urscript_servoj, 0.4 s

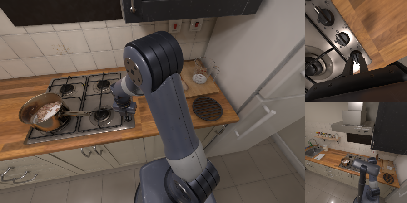R joints -30 38 96 0 46 -132, 425 211 35, -1 0 -100, -31 -95 0, 18. Torso joints 566. Base. Head -10 52. Camera 15 141 675, 61 -11 -79, -17 -99 0
servoj([-0.5210, 0.6699, 1.6770, 0.0075, 0.7989, -2.3080])
rq_move(212)
set_torso([0.566])
set_base([0.000, 0.000, 0.0000])
set_head([-0.1732, 0.9063])

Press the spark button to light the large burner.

servoj([-0.5200, 0.6568, 1.6716, 0.0031, 0.8149, -2.3059])
